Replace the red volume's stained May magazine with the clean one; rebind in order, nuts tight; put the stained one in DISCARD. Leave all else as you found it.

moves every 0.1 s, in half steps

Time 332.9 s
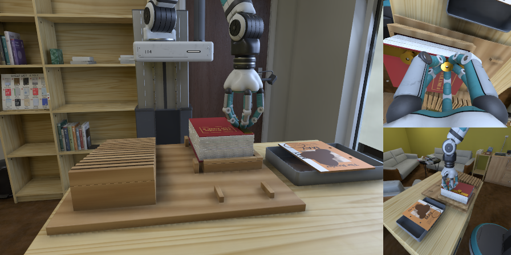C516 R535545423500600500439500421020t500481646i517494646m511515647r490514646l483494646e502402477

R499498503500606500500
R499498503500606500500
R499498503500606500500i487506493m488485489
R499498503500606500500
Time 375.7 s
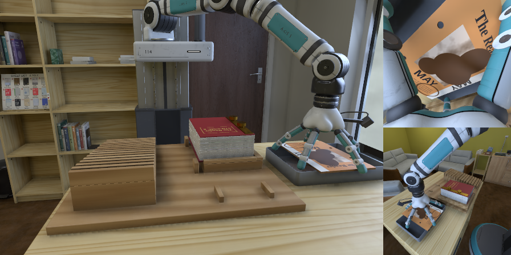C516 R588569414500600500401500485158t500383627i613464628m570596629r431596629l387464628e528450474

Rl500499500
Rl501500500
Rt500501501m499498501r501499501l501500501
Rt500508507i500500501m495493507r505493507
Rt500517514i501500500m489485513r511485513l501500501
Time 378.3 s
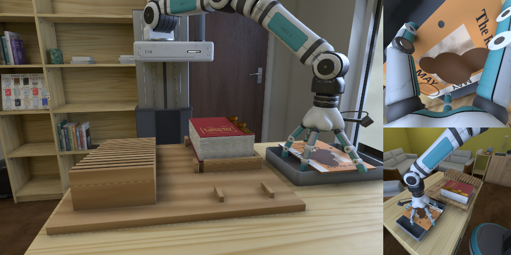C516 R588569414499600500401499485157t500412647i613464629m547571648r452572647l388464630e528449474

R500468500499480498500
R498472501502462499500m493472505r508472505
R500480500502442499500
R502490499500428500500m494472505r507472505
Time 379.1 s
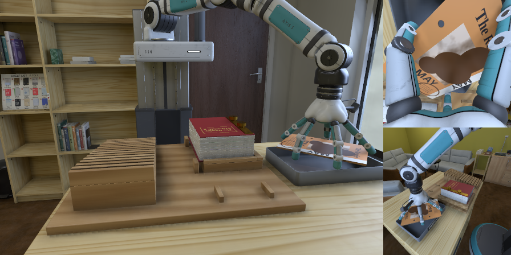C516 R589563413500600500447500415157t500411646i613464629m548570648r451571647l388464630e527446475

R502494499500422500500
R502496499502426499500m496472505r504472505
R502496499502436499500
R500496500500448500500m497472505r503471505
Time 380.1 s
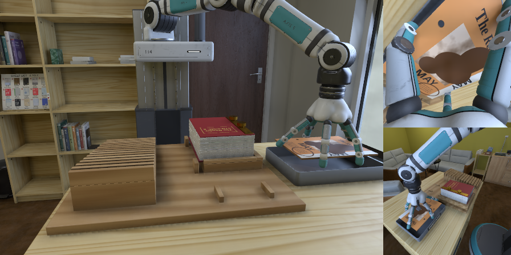C516 R590563412500600501513501401158t500412646i613463629m549571648r451571647l388464630e527448474

hold
R498500505509498500500m500472504r501472504
R497504508519498502500
R498508505519500502500r500472504
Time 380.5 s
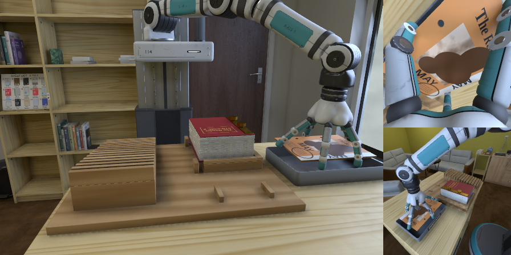C516 R590564413499600509513509401157t500411646i613463629m549570648r451570647l388463629e527454473

R499510503516500501500
R498510505513500500500
R495506504509500500500m501472504r499472504
R495500504e489574509
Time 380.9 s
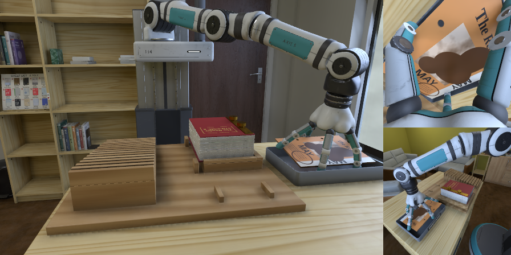C516 R590566413498598518513518403158t500411646i613463629m549570648r450570647l388463629e525474474

Re496538506
Rt500537506m502472504r498472504
hold
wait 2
Rm503472504r498472504
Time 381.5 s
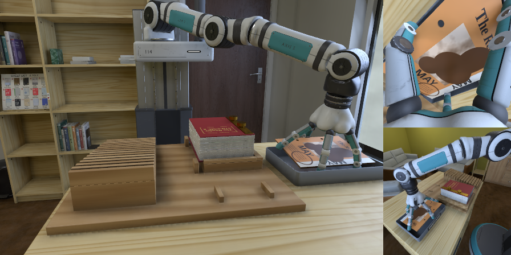C516 R590567413498598518513518403158t500411646i613463629m550571648r450571647l388463629e524478474

Re505482496
R495494504e507464492
Re507464492
Rr497472504e506476495
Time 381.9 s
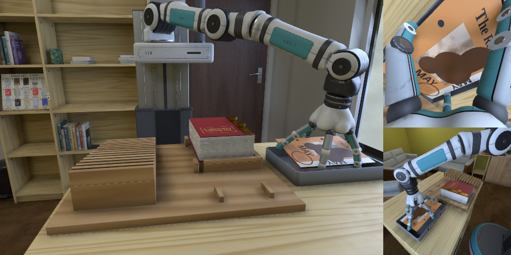C516 R590567413498598518513518403158t500411646i613463629m551571648r450571647l388463629e525472473

Re505486496
R495492504e503492497
Rm503472503r496472503e504498498
hold
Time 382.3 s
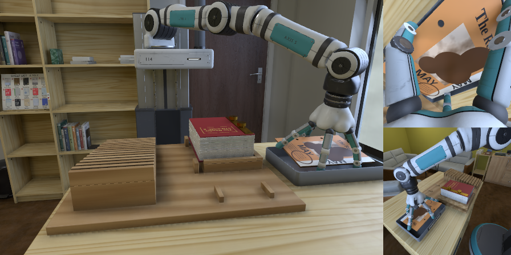C516 R590566413498598518513518402158t500411646i613463629m551571648r449571647l388463629e526468472

R495498504e502508499
hold
Re502510499
Rt500538506m505472503
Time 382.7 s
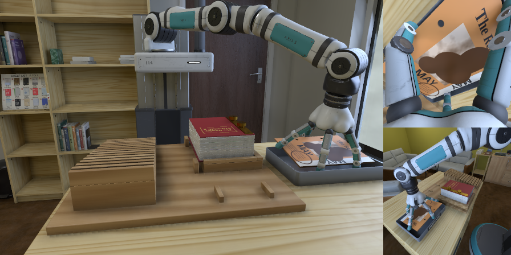C516 R590566413498598518513518402158t500411646i613463629m550570647r449571647l388463629e526467472

hold
hold
hold
hold
Rr495472503
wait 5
Rm506473503r494472503
hold
hold
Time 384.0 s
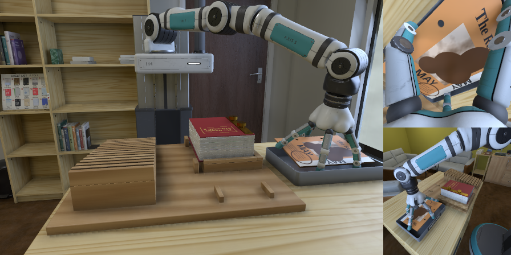C516 R590566414498598518513518403158t500411646i613463629m551571647r449571647l388463629e526468472

R496502502503500501500
R496506502504500500500
R496510502506500499500
R496506502504500500500
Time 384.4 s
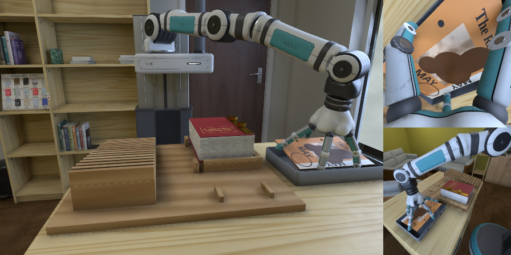C516 R590568413497598521513521403158t500411646i613463629m551571647r449571647l388463629e525476472

R494504505503500501500
hold
hold
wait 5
Rt500519505i497501503m502486503r498486503l503501503
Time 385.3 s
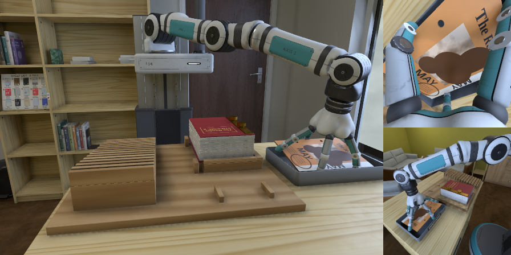C516 R590569413497598522513522403158t500411646i613463629m551571647r449571647l388463629e525482473

Rt500501500i500500501m500500501r500500501l500500501
Rt500499500m501500500r499500500
Ri501500499m500499500l499500499
Rl501500500
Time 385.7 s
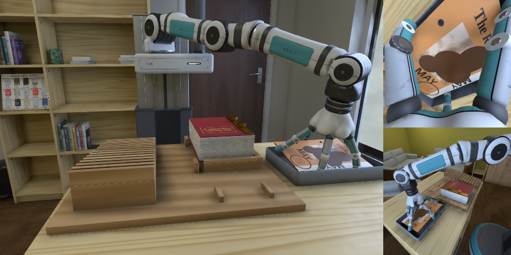C516 R590569413497598522513522403158t500408645i613463629m551573647r448573647l388464630e525482473

Ri500500499l499500499
Rt500501501l498499497
Rm501501500r500501500
Ri503499497
hold
Rl496499496
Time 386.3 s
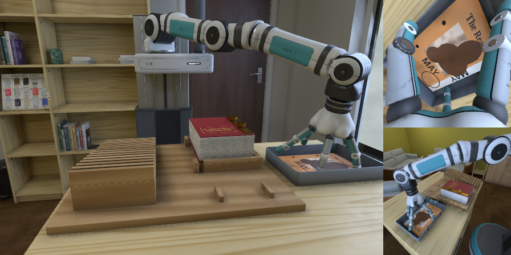C516 R590569413497598522513522403158t500410646i610464632m552572647r447572647l390464632e525482473

R496486506
R496470506
R495454504
R495450504
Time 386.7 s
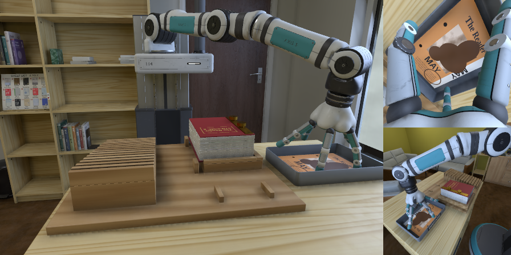C516 R590564414497598522513522403158t500409646i612464630m552572647r447572647l389464631e525472472

R496440502
R497424503
R496418511497500499500
R494426525495500498500
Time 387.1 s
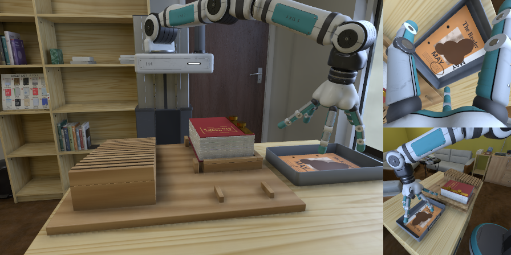C516 R590551414497598521513522403158t500409646i612464630m552572647r447572647l389464631e525456473

R491432533491500500500
R490436542487500500500
R492440554484500499500
R490444564481500498500
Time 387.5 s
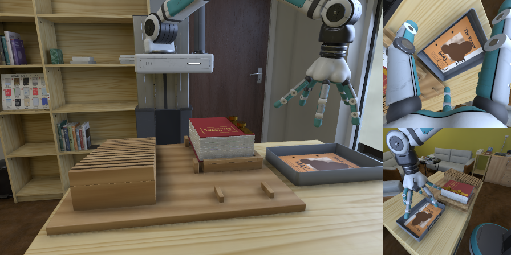C516 R589535423499599512513512402158t500409646i612464630m552572647r447572647l389464631e523430481

R489448562484500499500
R489454553486500498500
R492470535489500501500
R494486516
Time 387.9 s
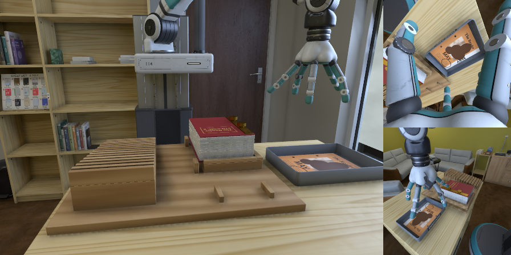C516 R587526433500600500514500401158t500409646i612464630m552572647r447572647l389464631e519414491

R497498503500500500500
hold
hold
R497496503
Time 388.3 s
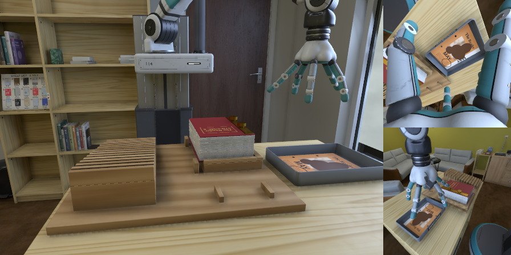C516 R587526433500600500513500401158t500409646i612464630m552572647r447572647l389464631e518414492

hold
hold
hold
hold
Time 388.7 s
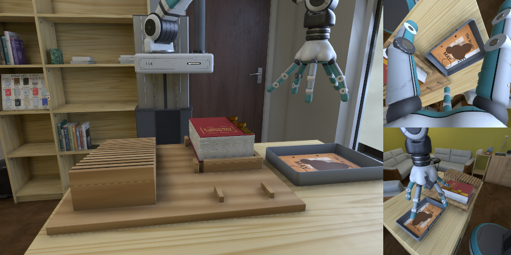C516 R587526433500600500514500401158t500409646i612464630m552572647r447572647l389464631e518414492

hold
hold
hold
hold
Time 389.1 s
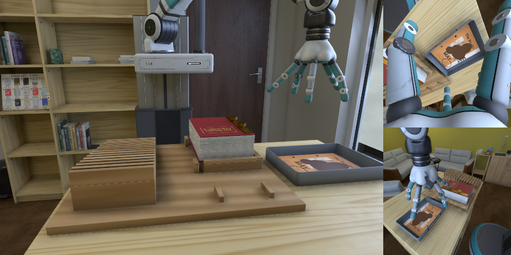C516 R587526433500600500514500401158t500409646i612464630m552572647r447572647l389464631e518414492

done
